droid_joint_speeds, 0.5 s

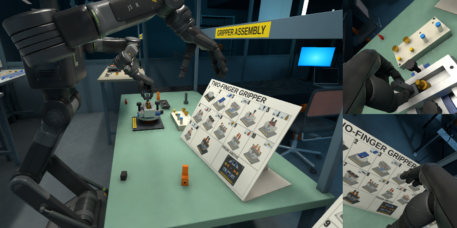R joints 99 71 -80 94 80 -74 23, 510 -420 329, 0 0 -100, 100 0 0, 96, tips 15 -12 123, 21 106 124, 4 106 125, -13 107 122, -28 104 102. L joints 88 22 -104 126 42 -92 107, 379 27 141, 4 3 -100, -100 0 -4, 4, tips 16 -34 124, 16 -60 125, 7 -45 62, -10 -43 56, -22 -42 51. Torso joints 378. Base. Camera 303 -995 429, 18 92 -35, 98 -20 0

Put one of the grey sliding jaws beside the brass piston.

[-0.02, 0.01, -0.01, 0.01, -0.01, 0.02, 0.01, 0.00, 0.000, 0.000, 0.000, 0.000, 0.000, 0.000, 0.000, 0.000, 0.000, 0.000, 0.000, 0.000, 0.000, 0.000, 0.000, 0.04, 0.01, 0.04, 0.02, 0.06, -0.01, -0.01, 0.89, 0.001, 0.010, 0.000, 0.000, -0.009, -0.001, 0.000, 0.000, 0.000, 0.000, 0.000, 0.000, 0.000, 0.000, 0.000, 0.009, 0.000, 0.000, 0.000]
